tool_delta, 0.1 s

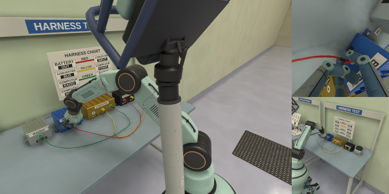R -424 593 738, -31 90 30, -64 -43 63, 16, tips 0 28 101, 9 4 147, -9 4 147. Base. Camera 638, 1 46 89, 100 -2 0

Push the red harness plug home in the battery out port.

R499494495499500500508t500500500i497513501m506511500 B500500500
